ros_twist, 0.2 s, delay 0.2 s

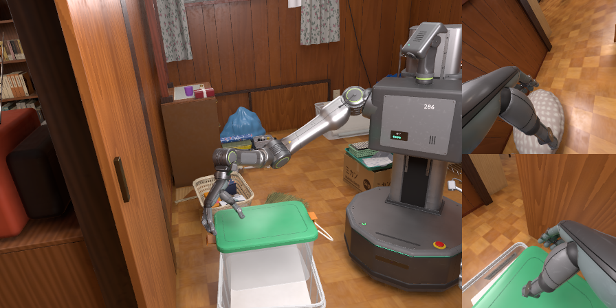R 819 -471 554, 4 51 -86, 87 -44 -22, 102, tips 18 -4 148, 25 115 149, 4 115 149, -15 116 145, -32 112 128. L 728 265 612, 0 0 -100, -100 0 0, 114, tips 18 13 147, 25 -124 148, 5 -125 149, -15 -125 145, -33 -123 122. Camera 1636 245 1311, -71 -58 -40, -60 80 -9

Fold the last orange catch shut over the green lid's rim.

right_twist: {linear: {x: 0.020, y: -0.113, z: -0.077}, angular: {x: 0.38, y: 0.19, z: -0.52}}
right_gripper: {position: 0.108}
right_thumb: {thumb_x: -0.001, thumb_y: -0.005, thumb_z: 0.000}
right_index: {index_x: 0.000, index_y: 0.000, index_z: 0.000}
right_middle: {middle_x: 0.000, middle_y: 0.007, middle_z: 0.000}
right_ring: {ring_x: 0.000, ring_y: 0.008, ring_z: 0.000}
right_little: {little_x: 0.001, little_y: 0.008, little_z: -0.007}
left_twist: {linear: {x: 0.000, y: 0.000, z: 0.000}, angular: {x: 0.00, y: 0.00, z: 0.00}}
left_gripper: {position: 0.114}
left_thumb: {thumb_x: 0.000, thumb_y: 0.000, thumb_z: 0.000}
left_index: {index_x: 0.000, index_y: 0.000, index_z: 0.000}
left_middle: {middle_x: 0.000, middle_y: 0.000, middle_z: 0.000}
left_ring: {ring_x: 0.000, ring_y: 0.000, ring_z: 0.000}
left_little: {little_x: 0.000, little_y: 0.000, little_z: 0.000}
